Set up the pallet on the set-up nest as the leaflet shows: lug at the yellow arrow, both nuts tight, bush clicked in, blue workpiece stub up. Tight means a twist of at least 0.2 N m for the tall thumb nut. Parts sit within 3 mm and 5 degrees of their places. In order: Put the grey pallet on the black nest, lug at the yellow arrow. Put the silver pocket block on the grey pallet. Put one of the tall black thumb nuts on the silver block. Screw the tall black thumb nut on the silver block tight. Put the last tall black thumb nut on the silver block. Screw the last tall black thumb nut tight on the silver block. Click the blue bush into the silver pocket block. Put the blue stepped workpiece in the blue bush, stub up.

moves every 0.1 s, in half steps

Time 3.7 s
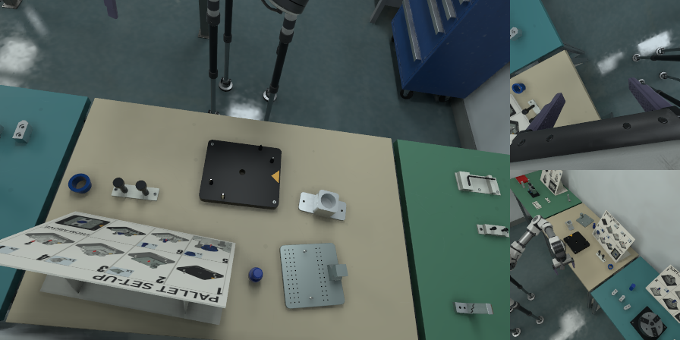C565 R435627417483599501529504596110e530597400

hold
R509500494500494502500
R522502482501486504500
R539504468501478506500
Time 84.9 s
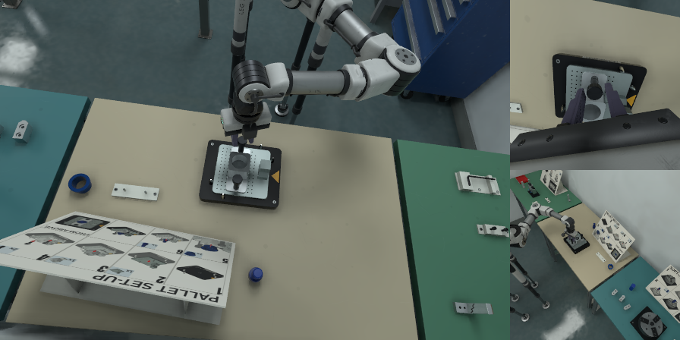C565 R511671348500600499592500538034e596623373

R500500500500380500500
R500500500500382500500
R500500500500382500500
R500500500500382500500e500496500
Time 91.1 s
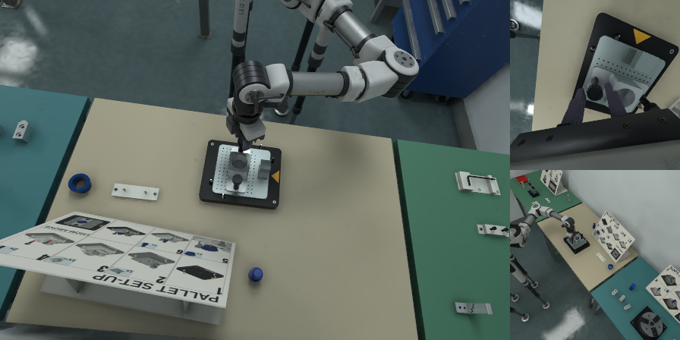C565 R511671348500600499555499417034e596625373

R500500500500382498500
R500500500500382500500
R500500500500380500500
R502498500500380500500e502498502
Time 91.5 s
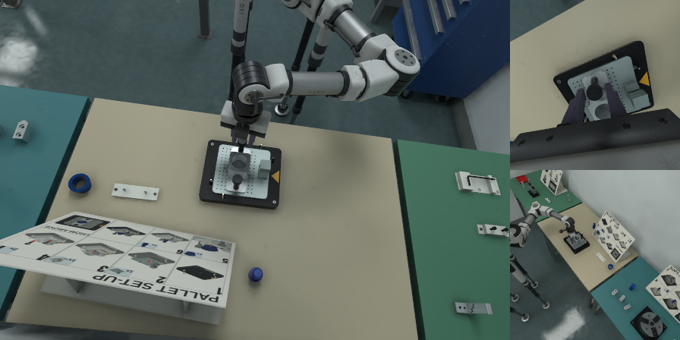C565 R511671348501600500599499485034e596624373

R500500500500380500500
R500500500498382500500
R500500500498382500500
R500500500500380500500
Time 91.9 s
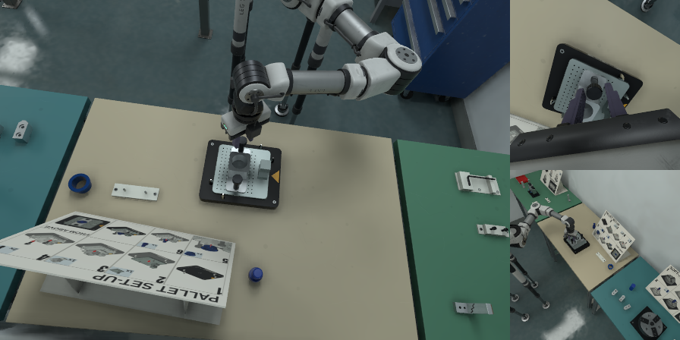C565 R511671348500600499578500562034e596623373

R500500500500380500500e500496500
R500500500500380500500
R500500500500382500500
R500500500500382500500
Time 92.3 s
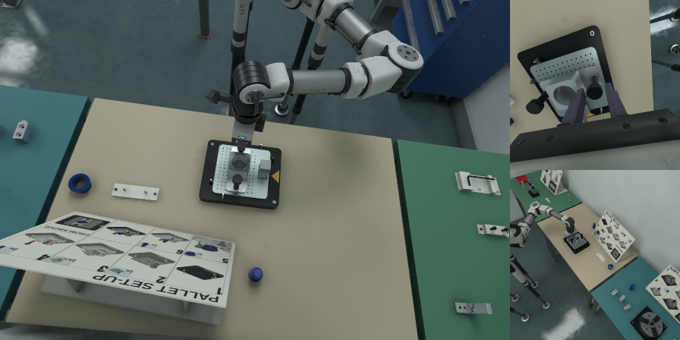C565 R511671348500600500516500599034e597621374

R500500500500380500500
R500500500500380500500e502494502
R500500500500380500500
R500500500498382500500
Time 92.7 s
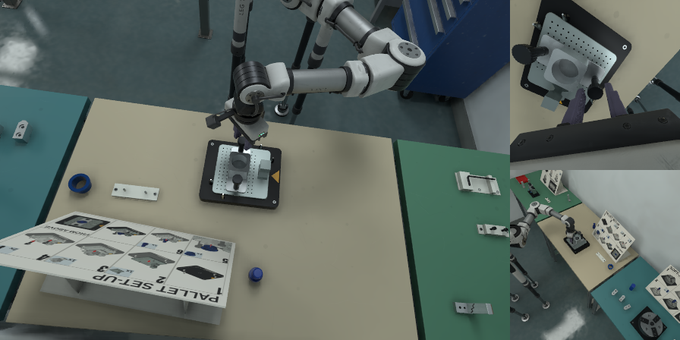C565 R511671348500600500430500571034e597619374

R500498500498380498500
R500500500500380500500e502490502
R500500498500380500500
R500500498500382500500
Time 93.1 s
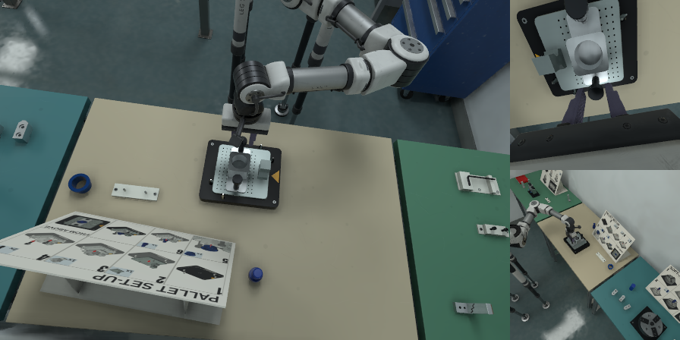C565 R511671348500600499400500507034e597617374

R500500500500382500500e498490500
R500500502500380500500
R500500500500380500500
R500500500500380500500
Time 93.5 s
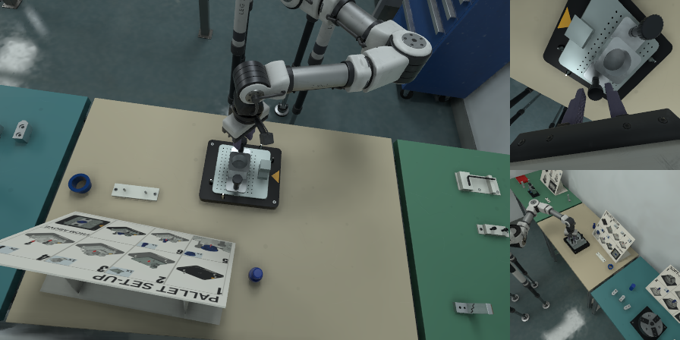C565 R511671348500600500435500424034e597614374

R500500500500382500500
R500500500500388498466e498488500
R500500500500426498500
R500500500500468500500
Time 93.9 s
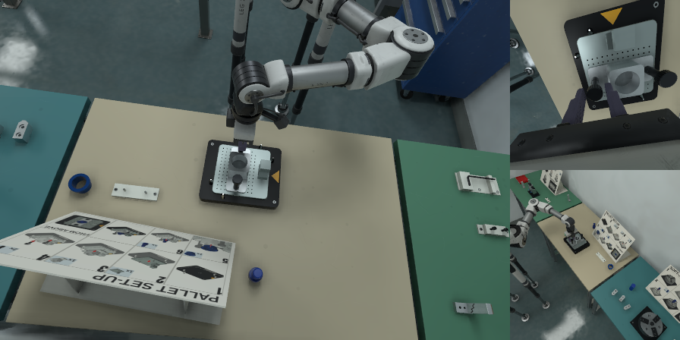C565 R511671348501600500494500400034e596611375

hold
R500500500500506500500
R500500500500546500500
R500500500500590500500
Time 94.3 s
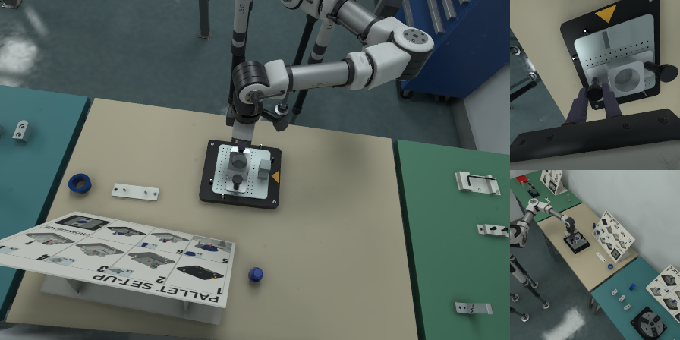C565 R511671348501600500483500401025e597611375

R500500500500614500500
R500500500500620500500
R500500500500620500500
R500500502500620500500e500520498
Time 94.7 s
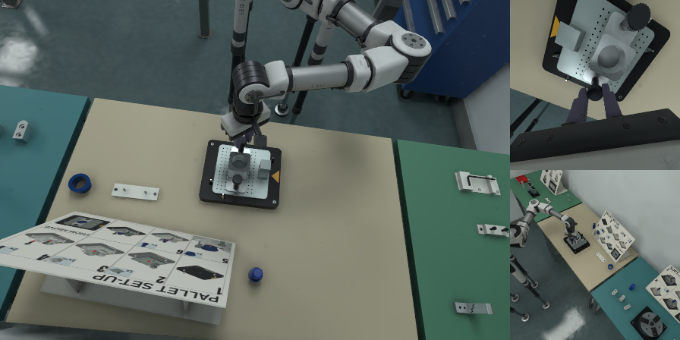C565 R510671348500600499412500453025e597614374

R500500502502620500500
R502500502502620500500
R502500502502618500500
R502500502500618500500
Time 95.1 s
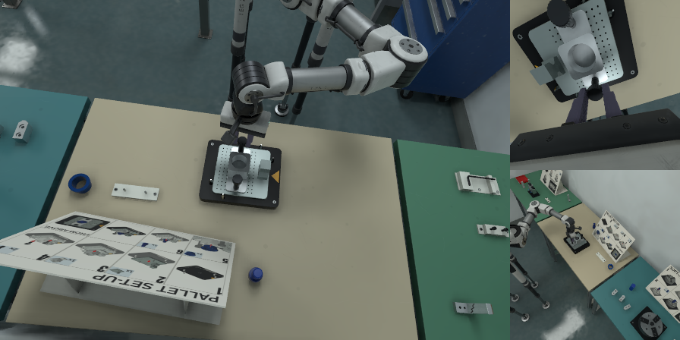C565 R510671348500600499406500534025e597617374

R502500502502620500500
R502500502502620500500e500518498
R504500502502620500500
R504500502502620500500
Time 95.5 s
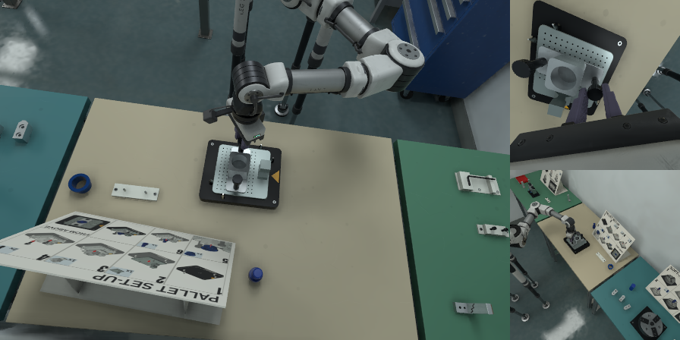C565 R510671348500600499462501593025e596620374

R504500502502620500500
R504500502502618500500
R504500502500618500500
R504500500500620498500e498512498
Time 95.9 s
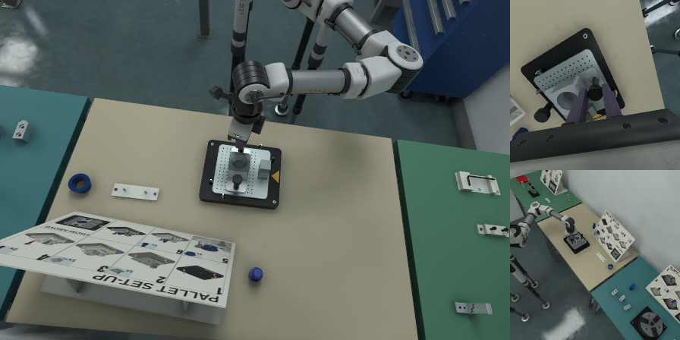C565 R510671348500600499543501590025e597621374

R504500500500620498500
R504500500500620498500
R504500500500618498500
R504500498500618498500
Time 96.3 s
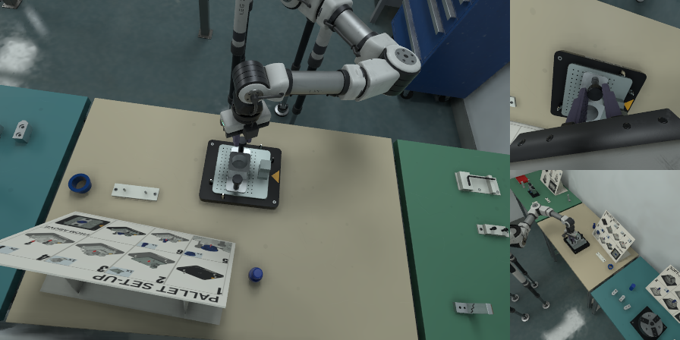C565 R510671349500600499596500529025e596623373

R504500498500618498500
R504500498500620500500e498508498
R502500498500620498500
R502500498500620498500
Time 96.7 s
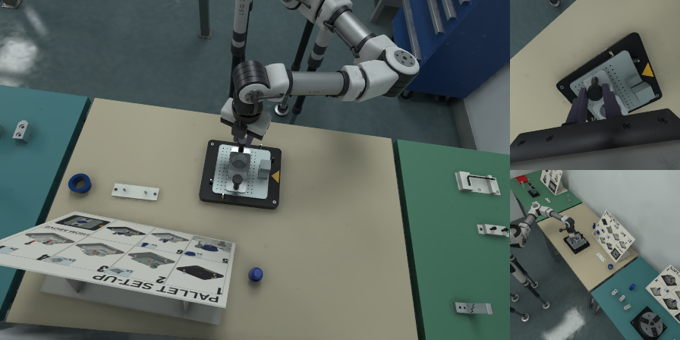C565 R510671348500600499591500457025e596625373

R502500498500618500500
R502500498500612500515e496512498
R500500498500574500509
hold
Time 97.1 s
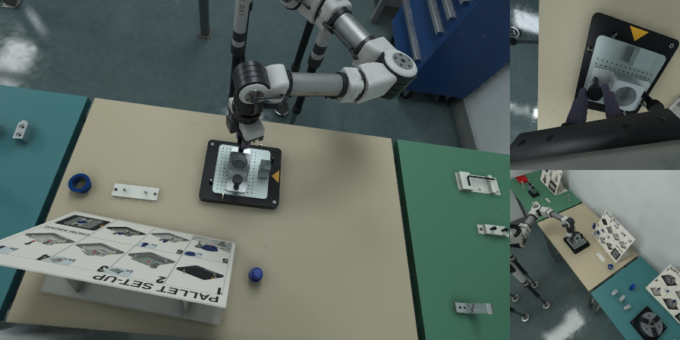C565 R511671348500600499538499408025e596626373

R500500500
R500500500500500500500
hold
hold
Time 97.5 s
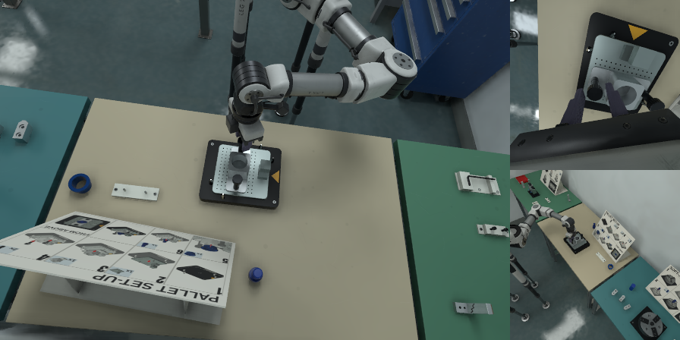C565 R511671348500600499538499407036e596626373

hold
hold
hold
R500500500500454500500
R500500500500406500500
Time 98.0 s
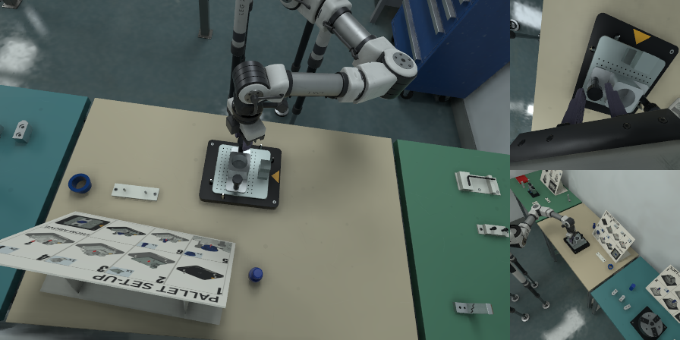C565 R511671348501600499555499417034e596626373

R500500500500382500500
R500500500500382500500
R500500500500380500500
R500500500500380500500e500496500
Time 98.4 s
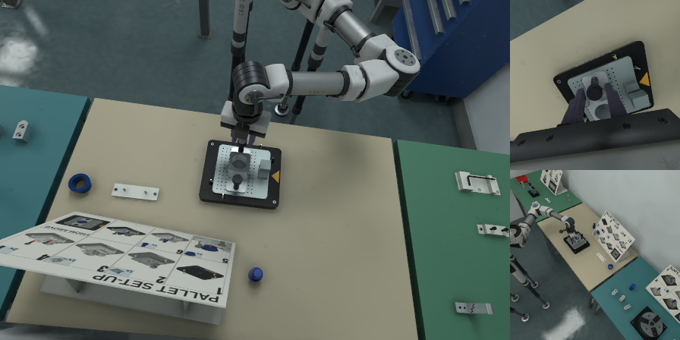C565 R511671348500600500599499485034e596624373

R500500500500380500500
R500500500500382500500
R500500500500380500500e500498500
R500500500500380500500
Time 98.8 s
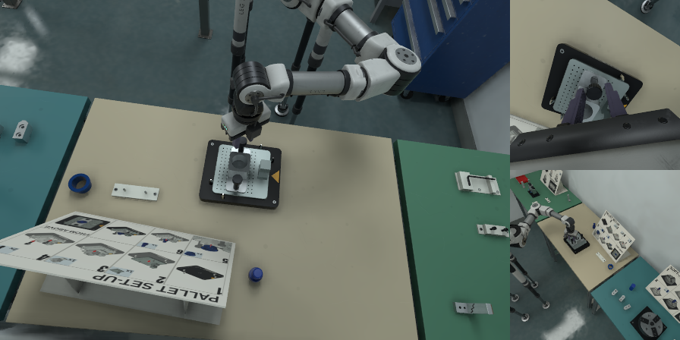C565 R511671348500600500584500555034e596623373

R500500500500380500500
R500500500500382498500
R500500500500382498500
R500500500498382500500
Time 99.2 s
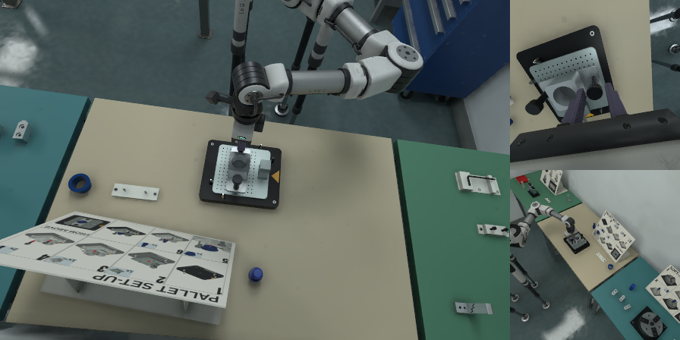C565 R511671348501600500506500600034e596621373

R500500500498380500500e502498502
R500498500498380500500
R500500500500380500500
R500498500500380500500
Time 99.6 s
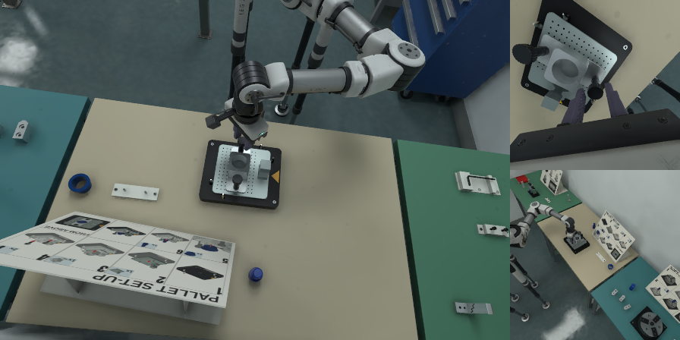C565 R511671348500600499438501578034e597620374

R500500500500380500500
R500500498498382500500
R500500500498382500500e502494502
R500500500500380500500
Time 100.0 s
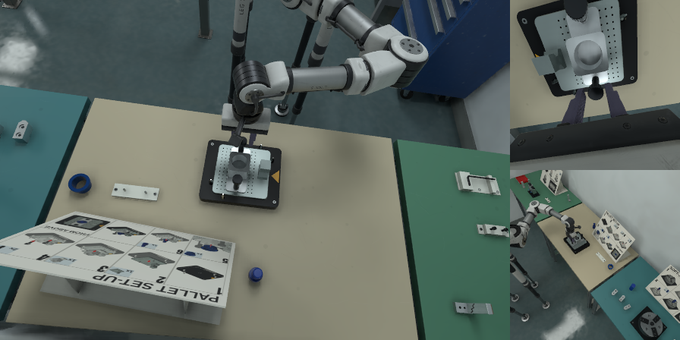C565 R511671348500600499400500496034e597617374

R500500500500380500500
R500500498500380500500
R500500500500382500500
R500500500500382500500
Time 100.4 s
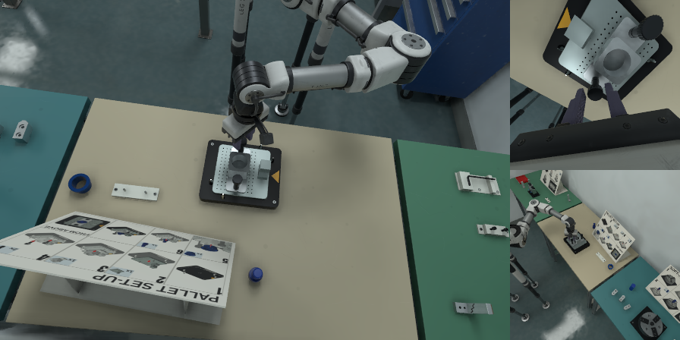C565 R511671348500600499428500430034e597614374

R500500500500380500500e500486502
R500500500500388500466
R500500500500426500500
R500500500500468500500
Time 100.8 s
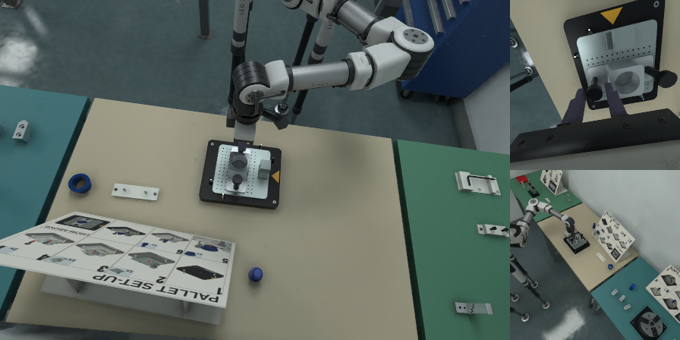C565 R511671348500600499494499400029e597611375

hold
R500500500500506500500
R500500500500546500500
R500500500500590500500
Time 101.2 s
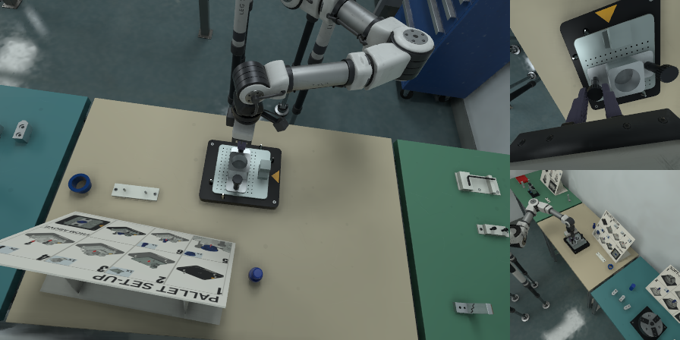C565 R511671348500600499484500401025e597612375

R500500500500616500500e502520498
R500500500500620500500
R500500502500620500500
R500500502500618500500
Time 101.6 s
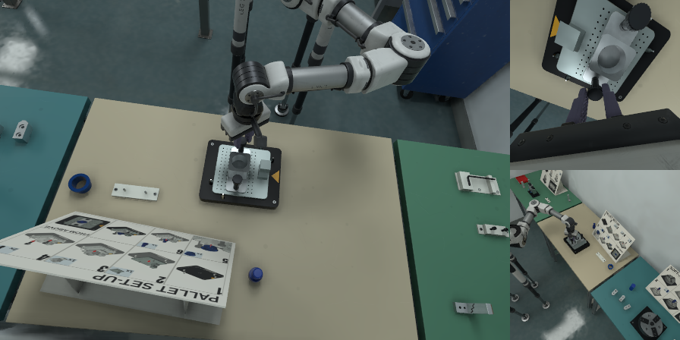C565 R510671348500600499412500453025e597615374

R500500502500618500500
R502500502500620500500e498518498
R502500502502620500500
R502500502502620500500
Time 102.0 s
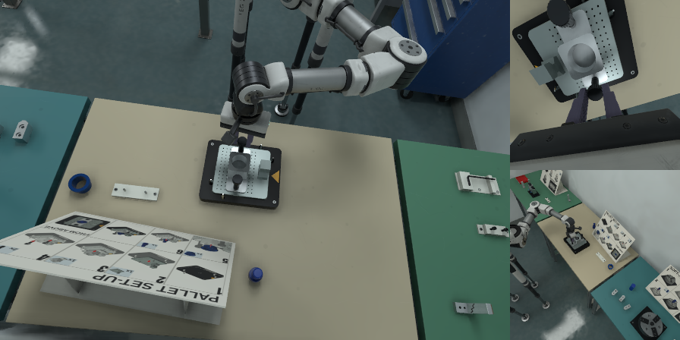C565 R510671348500600499406500533025e597618374

R502500502502620500500
R502500502500620500500
R504500502500620500500
R504500502502618500500e498516498
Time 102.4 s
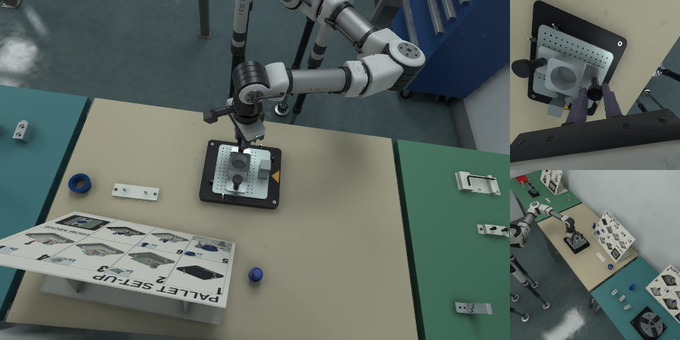C565 R510671348500600499462501592025e597620374

R504500502502618498500
R504500502502620498500
R504500502500620500500
R504500500500620500500
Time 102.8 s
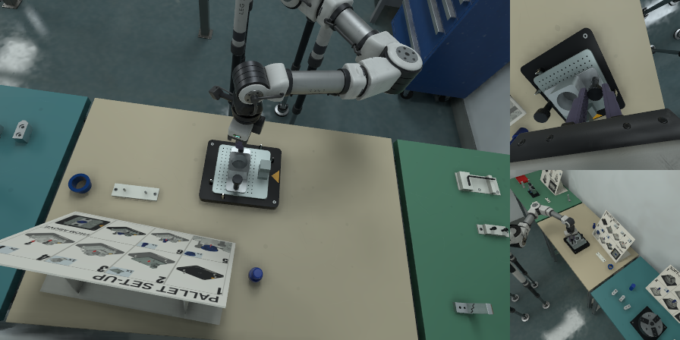C565 R510671348499600499543501590025e597622374

R504500500500618498500
R504500500500618498500e498510498
R504500500500620498500
R504500500500620498500
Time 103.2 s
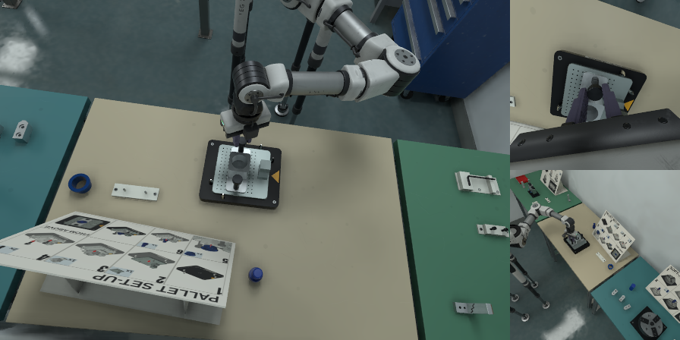C565 R510671348500600499596500529025e596624373

R504500498500620498500
R504500498500618498500
R502500498500618498500
R502500498500620498500e498512498
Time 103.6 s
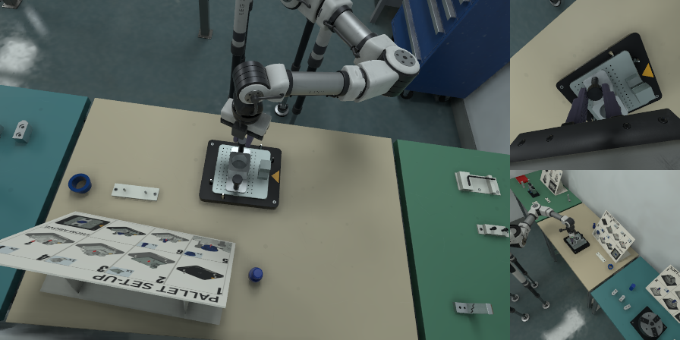C565 R511671348500600499586500449025e596624373

R502500498500620500500
R502500498500612500514
R500500500500572500509
R500500500500530500500
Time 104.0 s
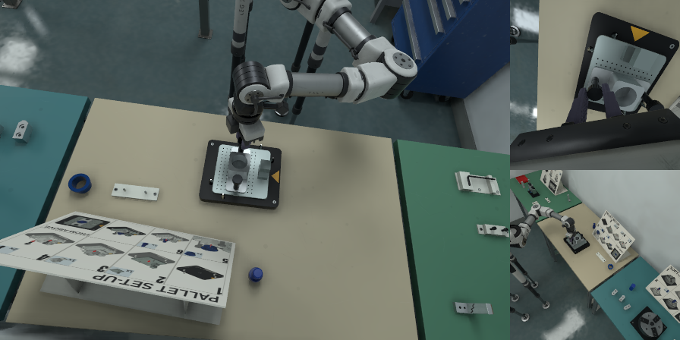C565 R511671348500600499541499409025e596626373

hold
hold
hold
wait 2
R500500500500454500500
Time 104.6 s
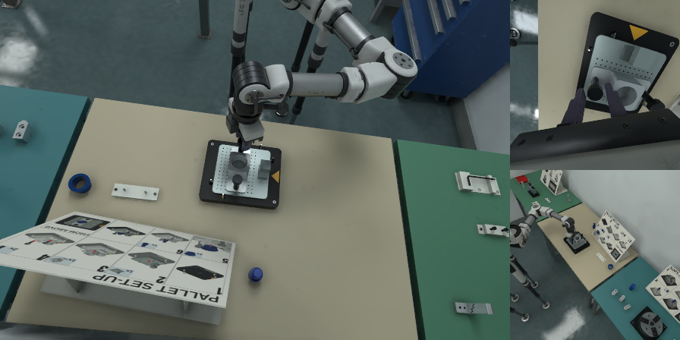C565 R511671348500600499539499408034e596626373

R500500500500408500500
R500500500500382500500
R500500500500382500500e502494500
R500500500500382498500
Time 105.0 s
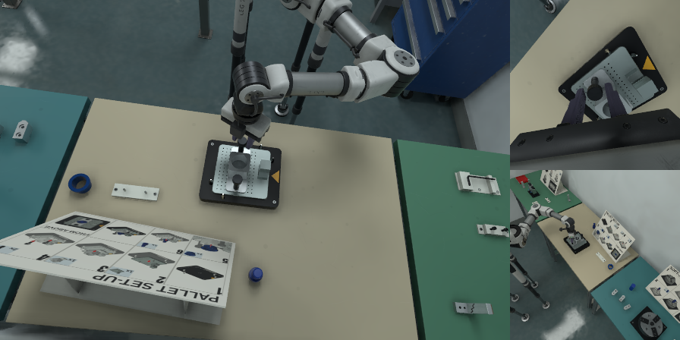C565 R511672348500600499590500455034e596625373

R500500500500380498500e500498498
R500500500500380500500
R500500500500380500500
R502500500500382500500
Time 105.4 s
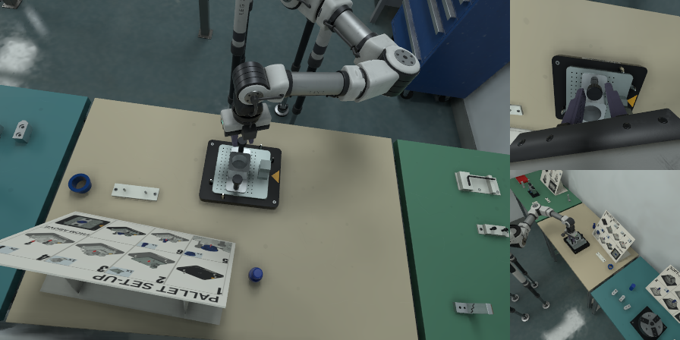C565 R511672348501600500593500536034e596624373

R500500500498382500500
R500500500498380500500e502496502
R500500500500380500500
R500500498500382500500
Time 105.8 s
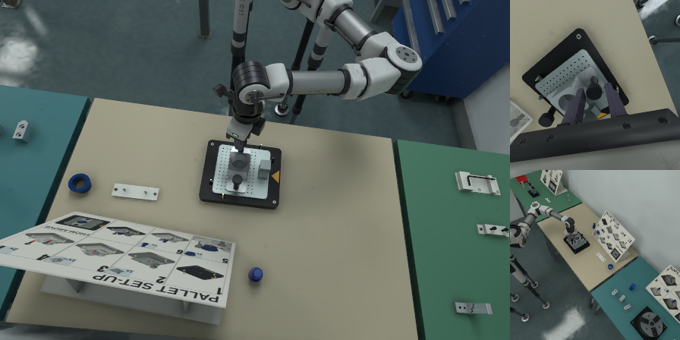C565 R511672348500600500536500593034e597622374

R500500500500382500500
R500500500500380500500e500496500
R500500500500380500500
R500500500498382500500
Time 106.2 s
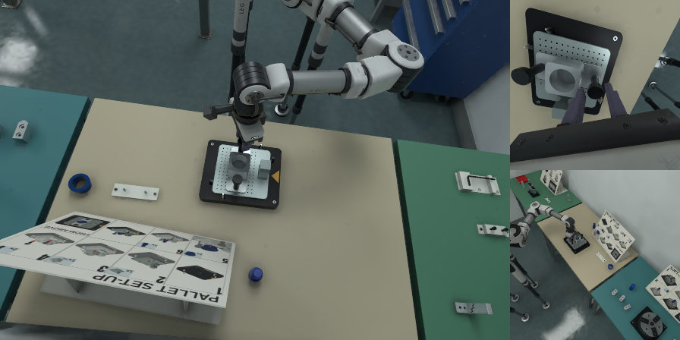C565 R511671348500600500455500589034e597621374

R500500500498382500500
R500498500500380500500
R500500500500380500500
R500500500500380500500
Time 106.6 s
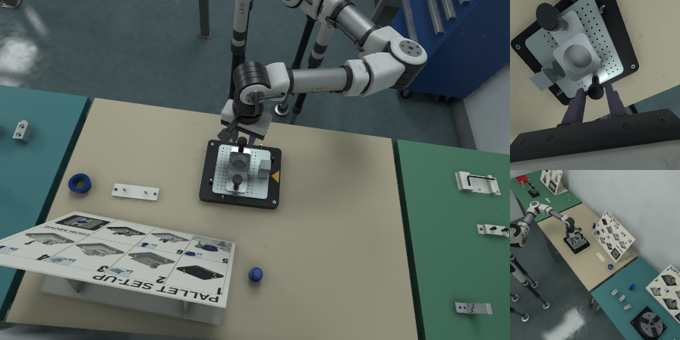C565 R511671348500600500407500537034e597618374

R500500500500382500500e498494500
R500500500500382500500
R500500500500380500500
R500498500500380498500
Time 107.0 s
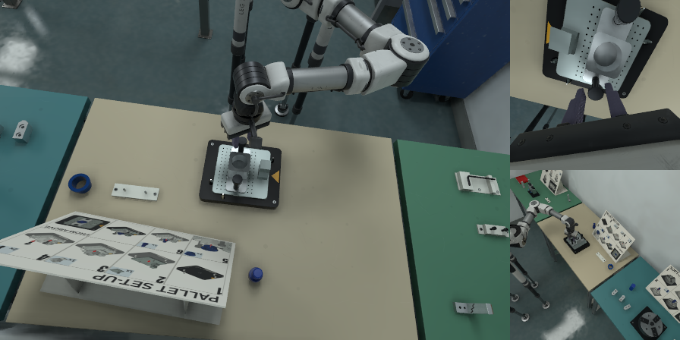C565 R511672348500600499410500456034e597616374

R500500500500380498500
R500500500500382500500e500488502
R500500500498388500466
R500500500498426500500
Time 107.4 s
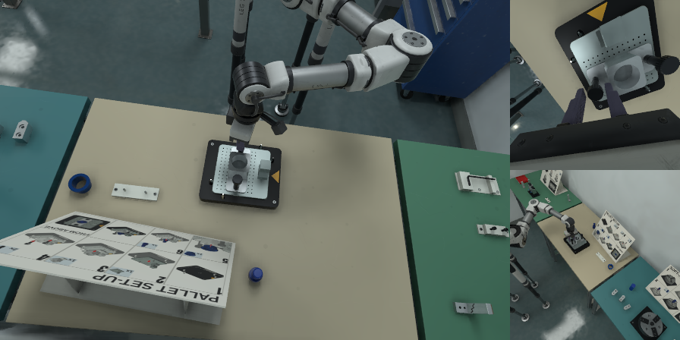C565 R511672348500600499481499402034e597613375

R500500500500468500500
hold
R500500500500506500500
R500500500500544500500
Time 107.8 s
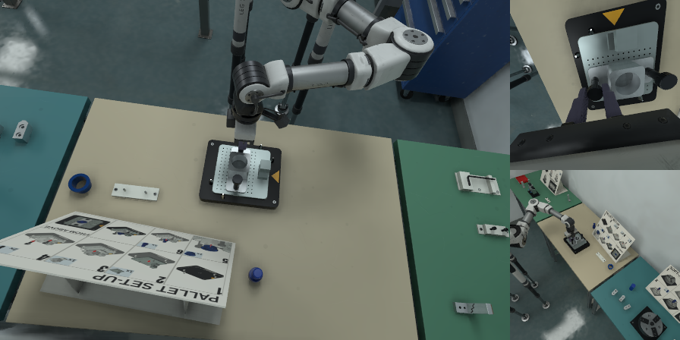C565 R511672348501600499495499400025e597612375

R500500500502586500500
R500500500502608500500e502520498
R500500500502612500500
R500500502500614500500
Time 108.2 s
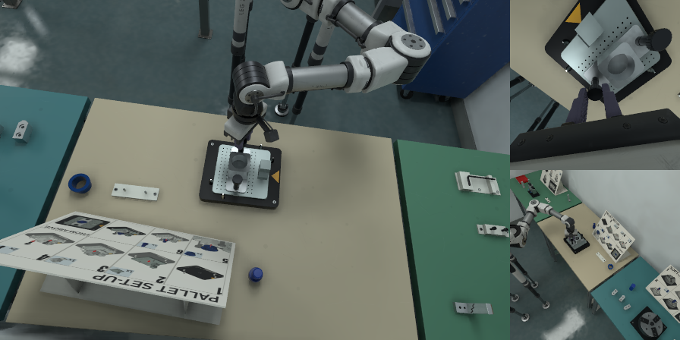C565 R511672348500600499433499425025e597615374

R500500502502614500500
R500500502502612500500
R500502502502612500500
R502502502500614500500e498518498
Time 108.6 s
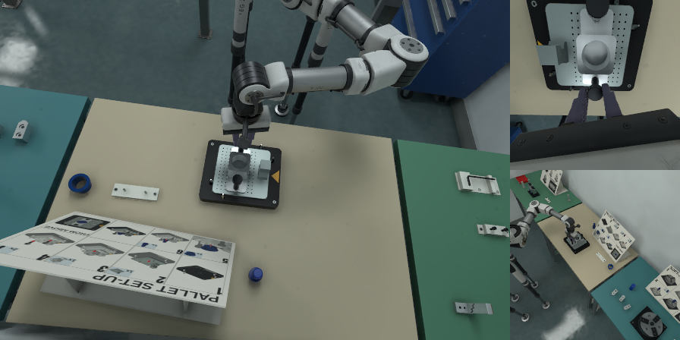C565 R510672348500600499400500495025e597617374

R502502502502612500500
R502502502502598500500
R502502504502584500500
R502502502500578500500
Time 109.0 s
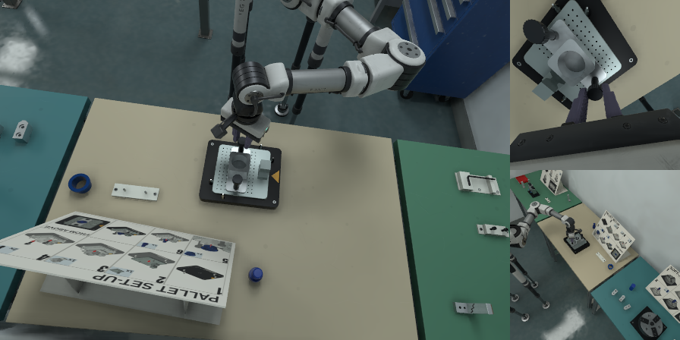C565 R510672348500600499420500560025e597619374

R504502502500572500500
R502502500500546500500
R502500500500520498500
hold
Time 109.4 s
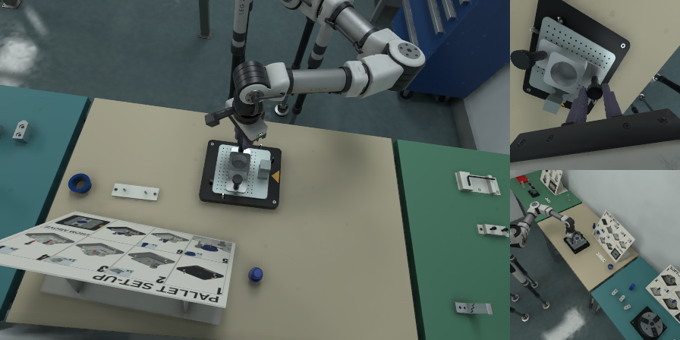C565 R510672348500600499444501583025e597620374

hold
R502500500500530500500
R502500500500558500500
R502500500500576500500
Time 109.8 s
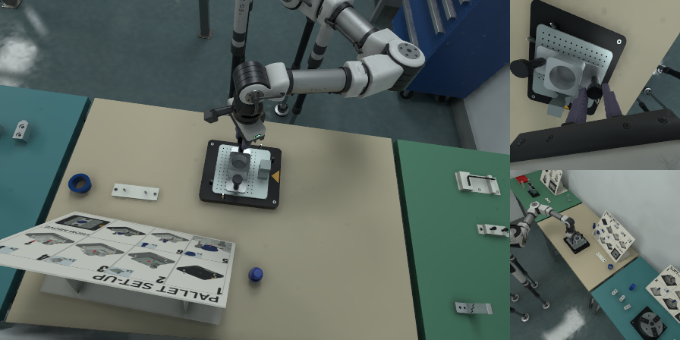C565 R511672348500600499460501592026e597620374

R500502498500578500500e498510498
R500502498500576500500
R500500500500570500500
R500500500500548500500
